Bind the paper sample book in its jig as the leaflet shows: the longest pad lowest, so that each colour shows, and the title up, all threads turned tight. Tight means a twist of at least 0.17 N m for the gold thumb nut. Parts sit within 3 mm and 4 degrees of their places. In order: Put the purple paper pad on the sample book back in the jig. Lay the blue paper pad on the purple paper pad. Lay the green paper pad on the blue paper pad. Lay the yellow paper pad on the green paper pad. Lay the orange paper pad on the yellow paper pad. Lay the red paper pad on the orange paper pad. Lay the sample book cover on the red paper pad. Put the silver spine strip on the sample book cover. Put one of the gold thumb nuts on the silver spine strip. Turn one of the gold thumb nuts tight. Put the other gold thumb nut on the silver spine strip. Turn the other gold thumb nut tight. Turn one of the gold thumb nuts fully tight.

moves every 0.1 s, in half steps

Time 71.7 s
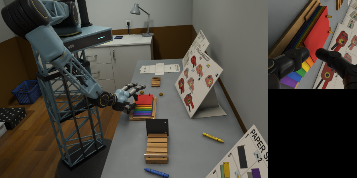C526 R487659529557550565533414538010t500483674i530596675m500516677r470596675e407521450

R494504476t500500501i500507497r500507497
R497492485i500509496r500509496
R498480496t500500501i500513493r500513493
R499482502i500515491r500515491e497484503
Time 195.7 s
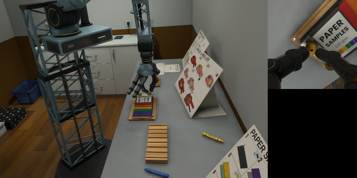C526 R510655558500600500422500437009t500483676i530625657m500515678r470623659e493480514

R499500502499414502500
R500500500499428502500
R500498500500452500500
R500498500500470500500e502496507
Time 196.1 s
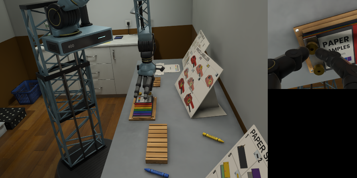C526 R510655558500600499459500409009t500483676i530625657m500515678r470623659e495477522

R498500499500474500500
R500500500500474500500
R500500503500474500500e509490529
R502500501500474500500e517480565
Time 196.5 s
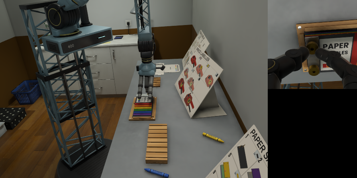C526 R510655558500600500478500402009t500483676i530625657m500515678r470623659e496476525

R501500498500474500500e524474595
R500498500500482500500
R500496500499492502500
hold
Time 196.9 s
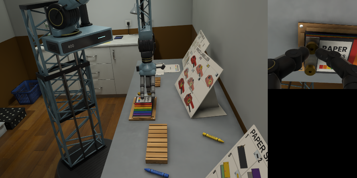C526 R510655558500600500490500401009t500483676i530625657m500515678r470623659e499472538

hold
hold
hold
R499512502e507512498
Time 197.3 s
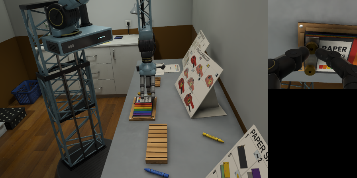C526 R510655558500600499489499401009t500483676i530625657m500515678r470623659e499472539

R499522504500506500500e512522495
R499516504500532500500e507520482
R499510504501560498500m500501502e497520455
R499510502501576498500e490526436
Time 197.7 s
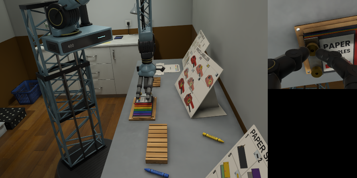C526 R510656559500600499460499408010t500483675i530625657m500516676r470623659e500474536

R499510502501586498500t500499501m500500503e486530427
R499510502501592498500e483532425
R499512502503592500500e483534427
R500512500503590500500e485536434
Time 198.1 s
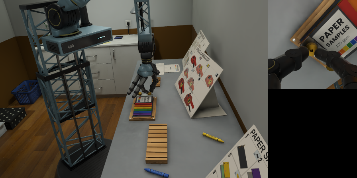C526 R510656559500600499411500453009t500482676i530625657m500514677r470623659e496478523

R502512501501590498500m500503503e487536439
R502512501501588498500e487536444
R500512500501586498500t500501500m500504504e486536446
R500512500501586498500e486536449
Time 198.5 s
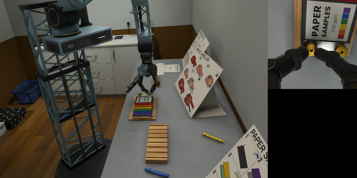C526 R510656559500600499401500517009t500481676i530625657m500513677r470623659e493483512

R501512498501586498500m500505504e487536454
R501514498500586500500e488538455
R500514497500586500500t500502499m500506503e488538458
R500514497498586499500m500507504e488538458
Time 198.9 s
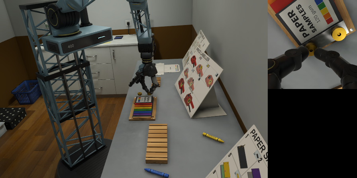C526 R510656559500600500432500573008t500482676i530625657m500513677r470623659e489487503

R500514497498586499500m500507504e487540457
R498514496498588499500m500508504
R498514496498588499500
R498514496498586499500m500509504e486538461
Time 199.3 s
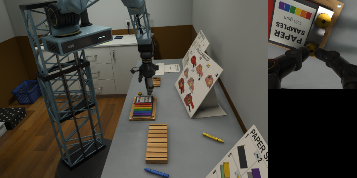C526 R510656559500600500490500600008t500482676i530625657m500514677r470623659e486493496

R498514496500586500500
R498514496500586500500t500501500m500509504
R497514497497586500500m500509504e489540470
R497514497497586500500e488544468
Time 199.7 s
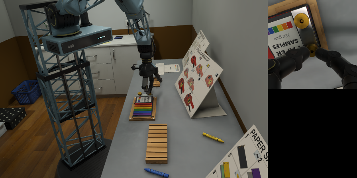C526 R510656559500600500552500585008t500483675i530625657m500515677r470623659e482499489

R498514496498586499500e486542470
R498514496500586500500e487542473
R498514496499588502500m500508504e488542474
R498514496499588502500t500499501m500508505e490542478
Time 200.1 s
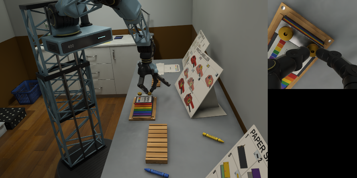C526 R510656559501600500593499536010t500483675i530625657m500516678r470623659e478505482

R498514496499586502500e487544475
R498514496499586502500e487546475
R498516496499586502500e487546475
R497516495499586502500e486544477
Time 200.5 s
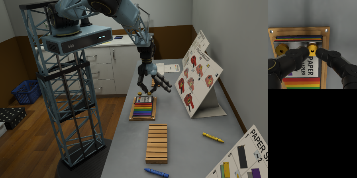C526 R510656559501600500596499473010t500482676i530625657m500516678r470623659e474513477

R497516497499586502500e486544477
R497516497500586503500t500500499e484548478
R497516497500586503500e483550477
R495514496499582502500e484548481
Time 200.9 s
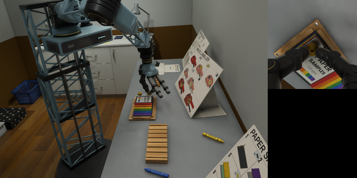C526 R510656558501600499561499421010t500482676i530625657m500515678r470623659e470520472

R496506499500552500500m500508504e488526487
R496498499502512501500
R497494500502466501500m500502500
R500496500500432503500m500495497e515470516
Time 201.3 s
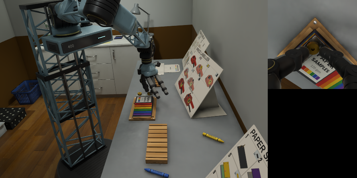C526 R509655558500600500563499423017t500483675i530625657m500523682r470623659e469521472

R500498500499416502500m500493496
R502498501500414500500e519468521
R498498499502416501500
R498500499502416501500e516468522
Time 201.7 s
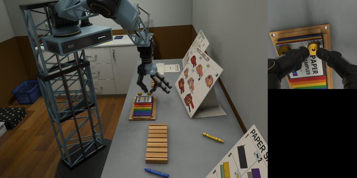C526 R510655558500600500597500477011t500483675i530625657m500517678r470623659e473514476

R500500500500414500500e517470523
R500500500500414500500m500499500
R500498500502416501500e516472524
R500500500500416503500m500499500
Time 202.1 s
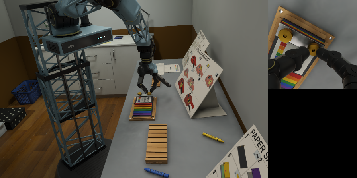C526 R510655558500600500591500540011t500483675i530625657m500517679r470623659e477507481

R500500500499416502500e516474522
R500500500500416500500
R500500500502416501500
R500498500500416500500e514474523
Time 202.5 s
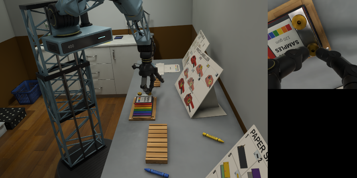C526 R510655558500600500549500587010t500483675i530625657m500516678r470623659e480501486

R500500500500416500500
R500500500500414500500e515476526
R500500500499414502500
R500498500499416502500e513476525
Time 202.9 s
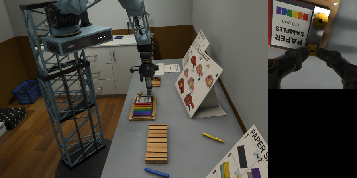C526 R510655559500600499485501599010t500483675i530625657m500516678r470623659e484495492

R500498500502416501500
R500500500502416501500
R500500500500416500500e515478532
R502500501500416500500
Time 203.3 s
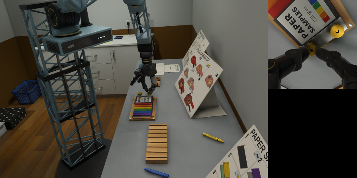C526 R510655559500600500429500570010t500483675i530625657m500516678r470623659e486490498

R500500500499414502500e515480529
R500498500499414502500
R499500502500416500500
R500500500500416500500e512482532
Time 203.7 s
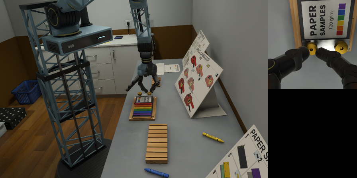C526 R510655559500600499401501513010t500483675i530625657m500516678r470623659e490486505

R500498500502416501500
R500498500500416503500e512482532
R502500501500416500500
R500500500500414500500
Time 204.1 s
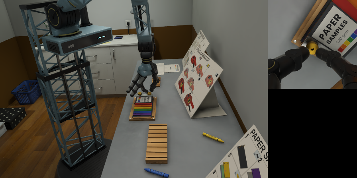C526 R510655559500600500413500451010t500483675i530625657m500516678r470623659e492482512

R498498499500414500500
R500498503500416500500e511482539
R502500501499430502500
R498500499499452502500
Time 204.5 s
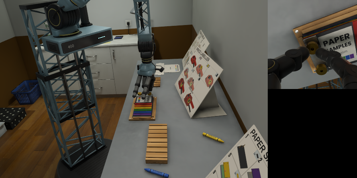C526 R510655559500600499454499411010t500483675i530625657m500516678r470623659e495478520

R499500502502468501500e504494511
R498500499500474500500
R501500498500476500500
R502500501500476500500
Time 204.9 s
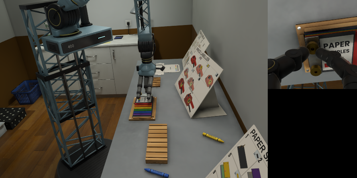C526 R510655559500600500473500404010t500483675i530625657m500516678r470623659e496477523

R502498501500474500500e512486542
R498500499500474500500e520476578
R500498503500480500500e520478584
R500498503499490502500
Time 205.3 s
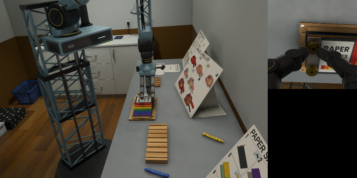C526 R510655559500600500489500401011t500483675i530625657m500517679r470623659e499473536

hold
R498500496500500500500
R498500499
hold
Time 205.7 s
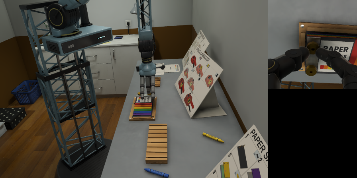C526 R510655559500600500490500401010t500483675i530625657m500516678r470623659e500472538

hold
R501510498t500502501m500496500r500502498
R500520497t500504501m500494500e511520496
R500522500m500496501e513520500
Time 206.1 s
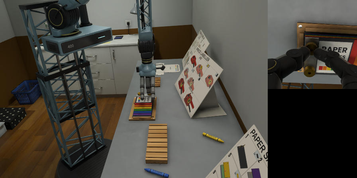C526 R510656558500600499490499401005t500484676i530625657m500512676r470623659e500473538

R500524506t500505500r500502498e513524498
R500530506t500506500e515528495
R500534503502506501500t500506500e518532492
R500534503502532501500e512538471
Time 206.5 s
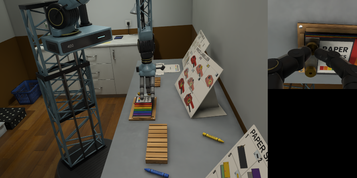C526 R510656559501600499485499401004t500486677i530625657m500514677r470622660e501473541

R499534502502562501500t500505499e504544437
R500534500502578501500m500497501e497550415
R498536499503588500500e493556404
R498536499503594500500t500505498i500499501m500498500e492560403
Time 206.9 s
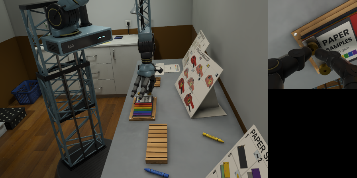C526 R510656559501600499432500427004t500487676i530625657m500514676r470622660e498475530

R498534499502594501500t500509497i500494505m500492498r500499500e492562408
R498534499502594501500t500513494i500493506m500485495r500495504
R497534497502592501500t500513495i500493506r500493506
R495532496502590501500i500492506r500494505
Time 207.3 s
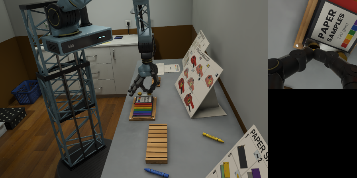C526 R511657559501600499401501487000t500491673i530618663m500509674r470614666e494481515

R493530496502588501500i500492506r500495503e490556438
R493530496502588501500i500492506r500496503e490558441
R493530496500590503500i500492505r500498501e492558445
R491530498500590503500i500492505r500501499e492558448
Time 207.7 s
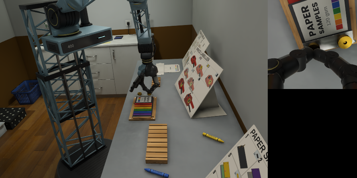C526 R511657559501600499414502551000t500491674i530607670m500509674r470608671e490487504

R491530498500588503500e491556450
R491530498502588501500i500494503r500497502
R491530498502590501500r500495503
R492530501503590503500i500496502
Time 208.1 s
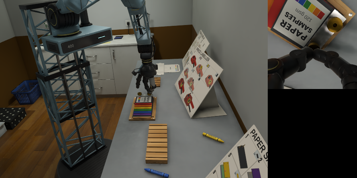C526 R511657558502600499464502593000t500491674i530601674m500509674r470605672e486493496

R492530501503588503500i500495502r500498501e488560458
R492530501503588503500r500498501e487562457
R493530502502590501500i500496502r500498501e487562457
R493530502502590501500i500497501r500498501
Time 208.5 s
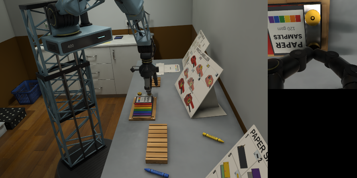C526 R510657558501600498529502596000t500491674i530596676m500509674r470602673e482500488

R495530503503572500500r500498501
R496530502504538501500r500498501
hold
Rr500498501
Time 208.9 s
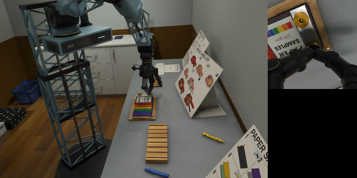C526 R510657558500600499552501586000t500491673i530594676m500510674r470600674e480503485

hold
R497530503502516501500
R497530503500550500500r500499500e496552478
R497530503501576498500e486562467
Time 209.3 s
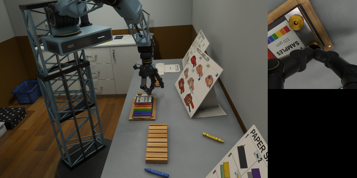C526 R510657558500600498570501571000t500492673i530594676m500509673r470598675e479505484

R497530503503586500500r500498500e485564468
R497530503503586500500r500497501e482562466
R499530504501576498500r500497501e485560471
R500530503501544498500
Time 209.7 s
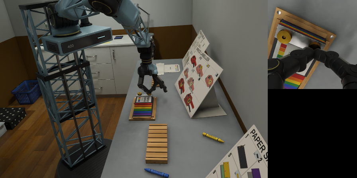C526 R509657558500600499598500522000t500492673i530594676m500510673r470596676e475512478

hold
hold
R502530501501536498500
R502530501501572498500e487558478
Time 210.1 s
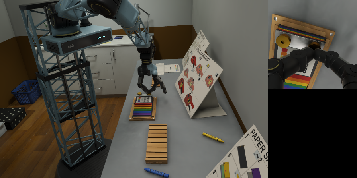C526 R509657558500600499600500503000t500492673i530594676m500509673r470595676e474514476

R502530501501586498500e483568474
R502530501501588498500e483568477
R504530501500584497500e481566476
R504530501500558497500e489554485
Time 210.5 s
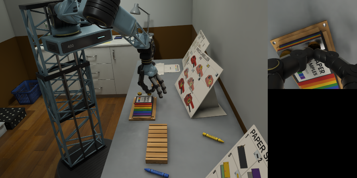C526 R509657558500600499584500445000t500492673i530594676m500510673r470595676e469523471

hold
R504530498500506500500
hold
hold
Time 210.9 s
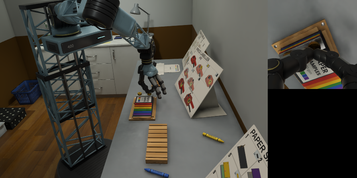C526 R509657558499600500581500441000t500492673i530594676m500510673r470595676e469524471

R504530498500538497500
R504530498500574497500e483556483
R505530497498586499500e480566480
R505530497498586499500e482568484
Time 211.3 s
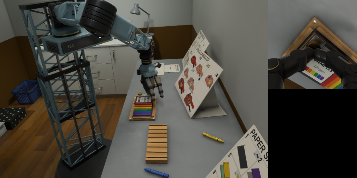C526 R509656558500600500543501410000t500492673i530594676m500509674r470595676e465530468

R505532494498586499500e481566486
R505532494498560499500e490550494
Re497532497
hold
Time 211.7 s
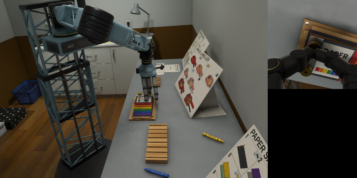C526 R509656559500600501512501401000t500492673i530594676m500509673r470595676e462537466

hold
R504524493t500507498i500502499m500491498r500501500
R504518493t500502500i500512494m500496501r500511494
R504510493t500494502i500522488m500503503r500517491
R504504493t500491502i500522487m500506504r500522487
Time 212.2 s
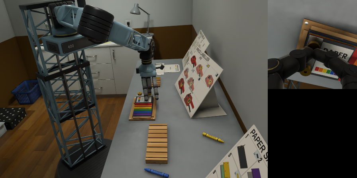C526 R509656558500600501511501401000t500490674i530605671m500509674r470604671e462536465

R504498495t500491502i500516489m500507504r500519487
R503492500498496499500t500492502i500511491r500513490
R500494500498466499500m500507503r500507494e507480504
R500498500500434500500t500499500m500503501e513470509
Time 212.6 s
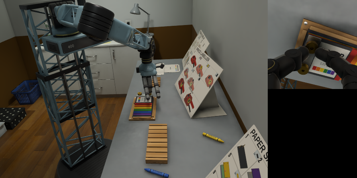C526 R510655558500600500521500402011t500481676i530623659m500515678r470623658e463533466

R500500500499418502500t500501500m500501500e521468516
R500500500499416502500m500499500
R500500500502416501500
R500500500502416501500e515464513
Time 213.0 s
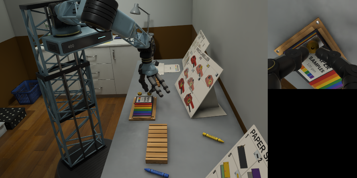C526 R510655558500600499575500434011t500482676i530624657m500516678r470625657e467525469

R500500500500416500500
R500500500500416500500e517468517
R500500500502416501500
R498502499502416501500e517470520
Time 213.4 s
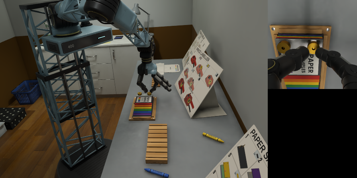C526 R510655558500600500600500492010t500482676i530624657m500515678r470625657e471517473

R500500500500418500500e517472520
R500500500500418500500
R500500500502416501500e517470523
R500500500500416503500e516474519
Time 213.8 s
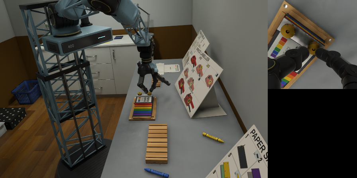C526 R510655558500600500585500553010t500482676i530624657m500515678r470625657e474510478

R500500500500416500500
R500500500500420500500e514472520
R500500500500448500500
hold
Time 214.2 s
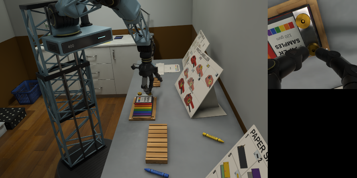C526 R510655558500600500545500589010t500482676i530624657m500515678r470625657e477505482

hold
hold
R502510501t500503500m500496500
R504520501t500505500m500494500
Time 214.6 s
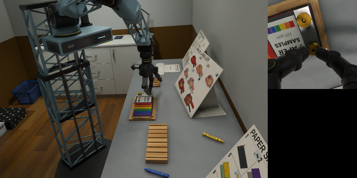C526 R510655558501600500544500590008t500483676i530624657m500514678r470625657e478506482

R501522498t500505500
R500524494499500502500t500505500
R499528492t500505500m500498502
R499532492499506502500t500506500
